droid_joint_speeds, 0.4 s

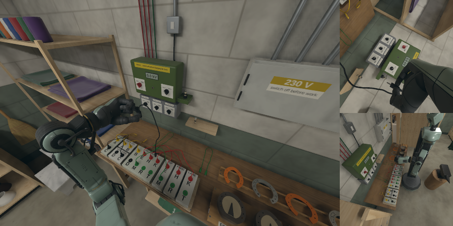R joints 18 39 134 -80 -97 -77, 357 -355 543, -71 -69 -18, 70 -72 0, 0, tips 23 43 129, 24 68 132, 8 53 78, -14 50 70. Torso joints 646. Base. Head -62 38. Camera 71 -76 839, 37 -70 -62, -88 -47 0

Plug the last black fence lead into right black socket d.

[-0.32, 0.05, -0.21, -0.42, -0.06, 0.17, 1.00, 0.001, 0.005, -0.005, 0.002, -0.005, -0.005, 0.000, 0.003, -0.002, 0.000, 0.002, -0.004, 0.000, 0.000, 0.000, 0.000, 0.00, 0.00]
